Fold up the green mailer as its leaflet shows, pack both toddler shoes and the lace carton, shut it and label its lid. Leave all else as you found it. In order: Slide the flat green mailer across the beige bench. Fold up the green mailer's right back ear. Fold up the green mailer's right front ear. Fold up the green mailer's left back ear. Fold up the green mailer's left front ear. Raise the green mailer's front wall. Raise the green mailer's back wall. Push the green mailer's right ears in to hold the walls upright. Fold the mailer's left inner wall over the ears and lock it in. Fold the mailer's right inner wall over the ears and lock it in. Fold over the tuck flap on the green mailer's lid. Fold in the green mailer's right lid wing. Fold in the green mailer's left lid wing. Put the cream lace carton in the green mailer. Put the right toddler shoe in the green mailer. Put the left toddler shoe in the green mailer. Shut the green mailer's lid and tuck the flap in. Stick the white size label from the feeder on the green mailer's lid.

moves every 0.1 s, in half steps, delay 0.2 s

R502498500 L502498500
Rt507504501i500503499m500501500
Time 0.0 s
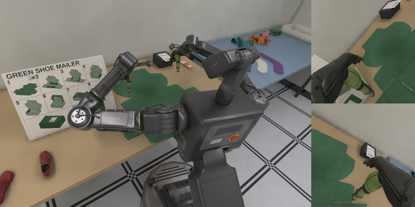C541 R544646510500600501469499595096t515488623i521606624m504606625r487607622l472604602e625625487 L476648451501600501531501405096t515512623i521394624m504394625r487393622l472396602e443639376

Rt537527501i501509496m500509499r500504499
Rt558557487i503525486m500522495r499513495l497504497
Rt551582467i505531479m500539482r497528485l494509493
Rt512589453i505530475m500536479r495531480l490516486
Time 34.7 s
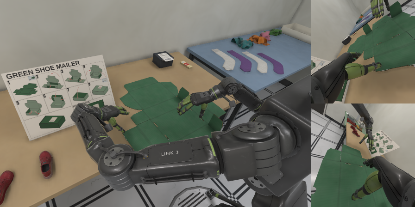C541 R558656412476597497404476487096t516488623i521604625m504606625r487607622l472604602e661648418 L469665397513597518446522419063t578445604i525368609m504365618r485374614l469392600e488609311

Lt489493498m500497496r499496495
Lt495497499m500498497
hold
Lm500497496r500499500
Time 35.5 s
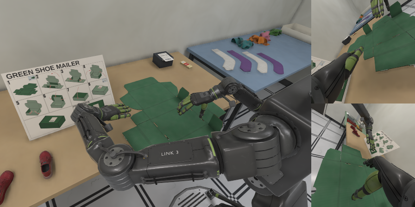C541 R558656412476597497404476487096t516488623i521604625m504606625r487607622l472603603e661648418 L469665397513597518445522419026t556396574i526360601m504349605r482355597l461380588e488609311

hold
Lt498499500
hold
hold
Lt499500500
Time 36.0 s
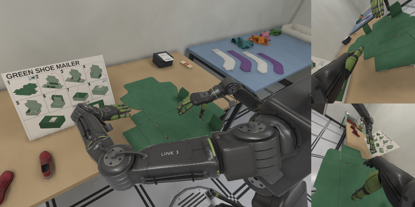C541 R558656412476597497404476487096t516488623i521604625m504606625r487607622l472603603e661648418 L469665397513597518445522419027t556396574i526360601m504349606r482355598l461380588e488609311

hold
hold
hold
hold
hold
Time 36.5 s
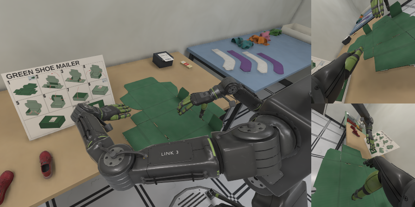C541 R558656412476597497404476487096t516488623i521604625m504606625r487607622l472603603e661648418 L469665397513597518445522419026t555396574i526360601m504349606r482355598l461379588e488609311

hold
hold
hold
hold
hold
hold
Ll499498497
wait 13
R502528498 L504520499
R502558498 L504542499
R501574496 L504556499
R502572498e517516467 L504560501
R504564497 L506564501500502500500
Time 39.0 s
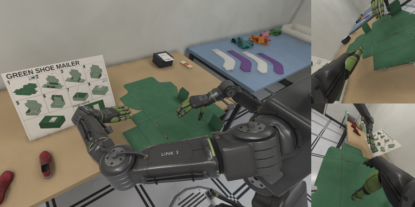C541 R558662412476597497404476487096t516488623i521604625m504606625r487607622l472603603e663649416 L469670397513597518446522419026t555396574i526359601m504349606r482355598l460379588e489611312

R502550498 L506562501
R502538498 L506554501
R502526500 L509542503
R504516499 L524524512
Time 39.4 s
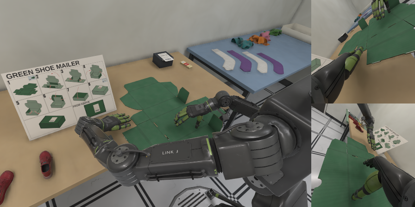C541 R558676412476597497404476487096t516488623i521604625m504606625r487607622l472603603e666652411 L469684397513597518445523420026t555396574i526359601m504349606r482355598l460379588e492618318

Rt500501500 L538506526t499500501l500498497e502502498
L546500533e499498496
L543500530m501498497
L529500518t500500501m501498496
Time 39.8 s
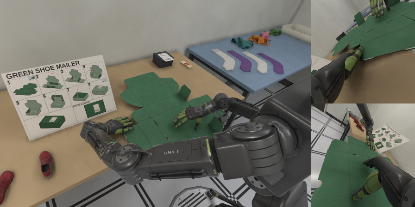C541 R558679411477597497404477487096t515487623i521604625m504606625r487607622l472603603e666652410 L473690400513597519445523420027t555396573i526359601m504348605r482355598l460379588e494621321

R504506501 Lm501498496
R503486504498500500500t500502500 Lt500501501m501497495
R497464509499500496500 Lt501501501i501497496m501497495
R487468520502500486500 Lt500501501i501497495m500498495
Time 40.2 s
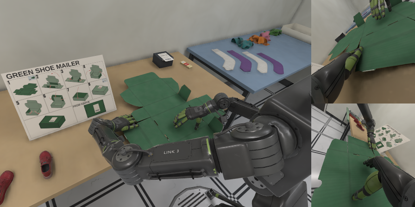C541 R558679412478597498403477487096t515487622i521604625m504606625r487607622l472603603e665652410 L479690404513597519445523420026t555395574i526359601m504348605r482355598l461379588e494621320

R480492529504500475500t500499500 Lt501500500m500498495
R479512532504500471500 Li500497496m500499495
R482522529504500473500 Li500498497m500498495
R493532517502500484500 Lm500495493
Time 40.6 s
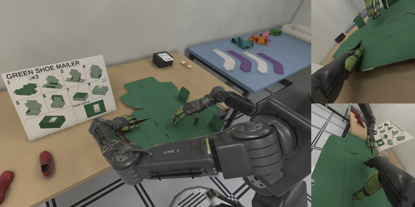C541 R556675416489599499401489487096t515489623i521604625m504606625r487607622l472603603e657650416 L479691404513597518445523420028t555396575i527359600m505347602r482355598l461379588e494621320

R501536504 Lt501500500i500498497m500499499
R504524499 Li500497496m500500501
R508520499m500502501 Li500496495m500502503
Li500497496m500501502
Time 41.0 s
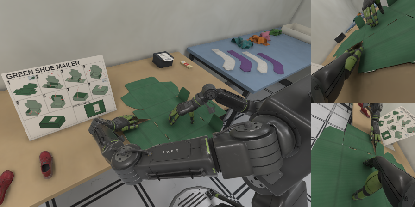C541 R553680420500600500401500487096t515488623i521604625m504605624r487607622l472603603e650648418 L479691404513597518445522420030t556396575i527359600m504344596r482355598l461379588e494621320

Rm500501502 Lt499499500m500500502
Lm500500502
hold
Rm500502502 Lt498499500m501501501
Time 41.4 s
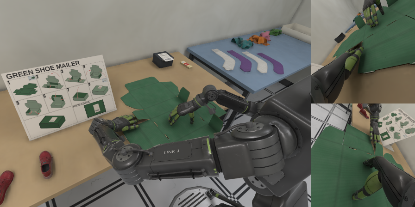C541 R553680420498600500401498487096t515488623i521604625m504606624r487607622l472603603e650649418 L479690404513597518445522420029t557397574i526358599m504346600r482355598l461379588e494621320

Lt499500500
Rm500502503 Lt500501500
Rt500499500 Lt501500500m501500500
Lt501500500m501500501
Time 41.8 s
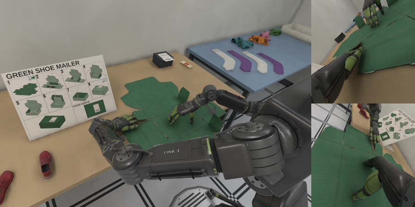C541 R553680420498600500401498487096t515488623i521604625m504606625r487607622l472603603e651649418 L479690404513597518445522419028t555396574i526359600m504347602r482355598l461379588e494621321

hold
Rm500501501 Lm500499499
L500498502t501500500e506510499
Le512520498
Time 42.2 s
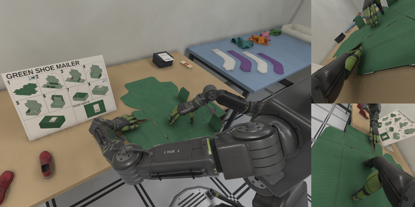C541 R553680420497600500401497487096t515487623i521604625m504607626r487607622l472603603e651649418 L479690404513597518445522419028t556396574i526359600m505347603r482355598l461379588e494621321

Rm500500501 Lt499500500e516524498
Rm500499500 Lt497499500m500499499e516524500
Lt496499500e518524499
Lt496499500m500499499e518524501
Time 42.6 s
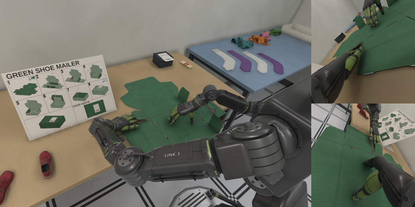C541 R553680420497600500401497487096t515487623i521604625m504608626r487607622l472603603e651649418 L479690404513597518445522420029t557397574i526359600m504347602r482355598l461379588e496624320

Rt500501500 Lt501500500e519524503
Rm500498501 Le519524505
Rm500497501
Rm500496502
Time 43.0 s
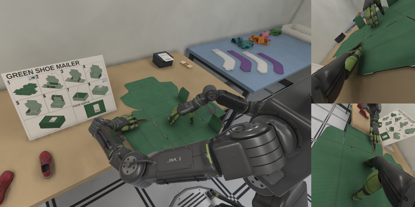C541 R553680420498600500401498487096t515487623i521604625m504608625r487607622l472603603e651649418 L479690404513597518445522420028t553395574i526359600m504346602r482355598l461379587e500630321

L500498500
Rm500495503
hold
Rt500501500
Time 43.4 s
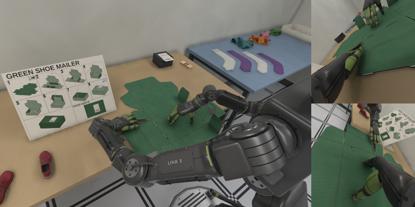C541 R553680420498600500401498487096t515487622i521604625m504609624r487607622l472603603e650649418 L479690404513597518445522420028t556396574i526359600m504346602r482355598l461379587e501631321

Rt500502500m500494502
hold
Rt500502500 L502488502498500502500m500501500
Rt501503501m500494503 L506462511495500505500
Rm500494503 L515440520493500505500m500500499
Rm500493503 L531436528m500501500
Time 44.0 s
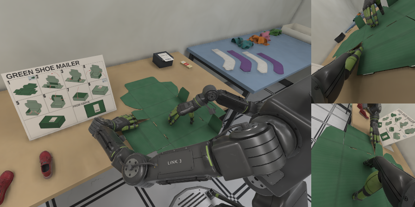C541 R552680420498600500401498487096t515489622i521604625m504608625r487607622l472603603e650649418 L479690404512598518445522420028t556396574i526359600m504347602r482355598l461379587e501631321

L543448532l499498497
Rm500493502 L552464538500500500500
L559480542i501497496m500498499
L563500543
